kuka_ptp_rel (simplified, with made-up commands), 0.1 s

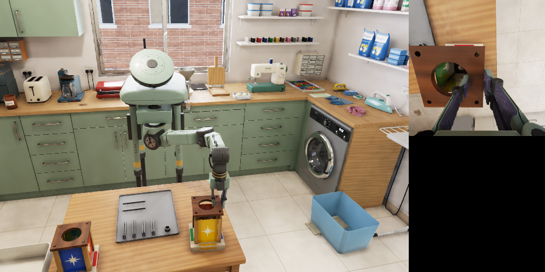R joints -60 106 84 61 -101 -103 -3, 779 304 961, 0 1 -100, -1 100 1, 27. Torso joints 602. Base. Camera 1821 122 1803, -90 10 -43, 10 99 2

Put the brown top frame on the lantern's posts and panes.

PTP_REL {A1 0.05, A2 -0.21, A3 -0.02, A4 -0.31, A5 -0.05, A6 -0.02, A7 -0.02}
GRIP(0.2)
